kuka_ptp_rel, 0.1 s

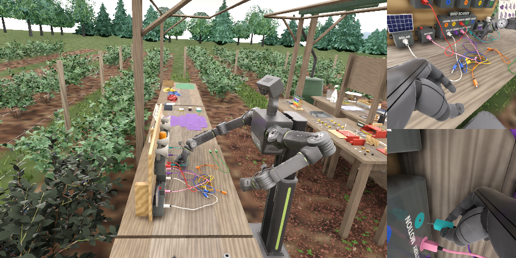R joints 47 38 -65 71 76 -33 149, 649 -158 846, 67 72 -15, -3 -17 -98, 2, tips 13 30 104, 14 50 105, 5 38 52, -9 36 47, -18 35 43. L joints 39 117 -73 115 -18 55 141, 272 373 1021, -36 -66 -66, -93 34 18, 11, tips 12 -23 105, 13 -56 105, 5 -37 62, -8 -34 56, -18 -33 50. Torso joints 759. Base. Camera 668 1474 1739, -8 -93 -35, -100 7 5

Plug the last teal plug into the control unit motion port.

R: PTP_REL {A1 0.02, A2 -0.08, A3 0.01, A4 -0.14, A5 0.06, A6 0.00, A7 -0.10}
R: GRIP(0.0)
L: GRIP(10.4)
